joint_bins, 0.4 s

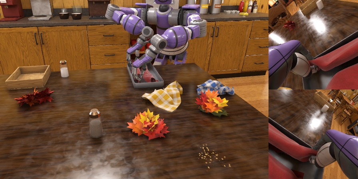R joints 136 18 -113 113 72 -97 147, 479 -62 798, -2 3 -100, 62 -79 -4, 0, tips 16 44 122, 22 56 126, 4 54 124, -12 50 122. L joints 122 28 -97 64 104 -48 -21, 672 81 798, -3 3 -100, -62 79 4, 0, tips 18 -47 121, 20 -61 126, 4 -56 124, -13 -54 122. Torso joints 292. Base. Camera 1661 564 1258, -80 -42 -44, -46 89 0

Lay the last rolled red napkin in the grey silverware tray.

129 121 121 127 125 127 135 0 128 128 128 128 128 128 128 128 128 128 128 128 123 133 130 133 128 138 125 0 128 128 128 128 128 128 128 128 128 128 128 128 127 128 128 128
